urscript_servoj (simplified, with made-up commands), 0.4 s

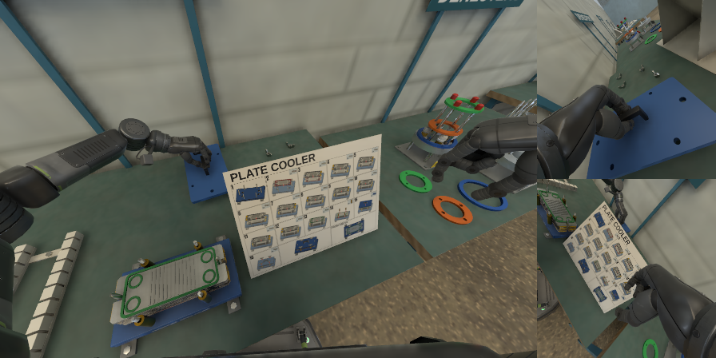R joints 85 99 -44 127 124 -84 -9, 267 -330 312, 0 0 -100, 70 71 0, 25, tips 15 19 124, 15 74 125, 6 43 74, -10 40 66, -22 39 60. L joints 82 48 -88 72 132 -50 -66, 576 204 87, 10 -26 -96, -35 90 -28, 0, tips 15 -38 124, 23 -54 126, 5 -52 124, -10 -43 56, -22 -42 51. Torso joints 299. Base. Head -3 46. Camera 91 -4 538, 67 -3 -75, -5 -100 0
right: servoj([1.4904, 1.7344, -0.7594, 2.2115, 2.1587, -1.4598, -0.1558])
right: rq_move(190)
right: set_thumb([0.015, 0.019, 0.124])
right: set_index([0.015, 0.074, 0.125])
right: set_middle([0.006, 0.043, 0.074])
right: set_ring([-0.010, 0.040, 0.066])
right: set_little([-0.022, 0.039, 0.060])
left: servoj([1.4234, 0.8456, -1.5289, 1.2533, 2.3121, -0.8791, -1.1514])
left: rq_move(255)
left: set_thumb([0.015, -0.038, 0.124])
left: set_index([0.023, -0.054, 0.126])
left: set_middle([0.005, -0.052, 0.124])
left: set_ring([-0.010, -0.043, 0.056])
left: set_little([-0.022, -0.042, 0.051])
set_torso([0.299])
set_base([0.000, 0.000, 0.0000])
set_head([-0.0473, 0.8040])

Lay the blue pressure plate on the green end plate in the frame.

right: servoj([1.4914, 1.7337, -0.7577, 2.2099, 2.1595, -1.4621, -0.1555])
right: rq_move(191)
right: set_little([-0.021, 0.039, 0.060])
left: servoj([1.5243, 0.9612, -1.5133, 1.3109, 2.3893, -1.1492, -1.2494])
left: set_thumb([0.020, -0.059, 0.115])
left: set_index([0.021, -0.040, 0.120])
left: set_middle([0.005, -0.046, 0.121])
left: set_ring([-0.010, -0.042, 0.056])
left: set_little([-0.021, -0.042, 0.051])
set_base([0.000, 0.000, 0.0001])
